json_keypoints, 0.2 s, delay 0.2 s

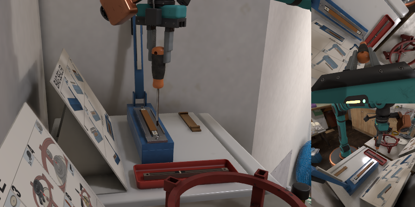R 687 -188 287, 1 0 -100, -65 76 -1, 31. Camera 975 570 429, -33 -89 -31, -94 34 2
{"arm": {"points": [686.0, -187.7, 406.5, 703.2, -207.4, 286.7, 670.3, -168.5, 286.4]}}

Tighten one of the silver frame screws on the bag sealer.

{"arm": {"points": [685.1, -194.3, 408.4, 706.3, -190.4, 288.6, 665.3, -197.5, 288.3]}}
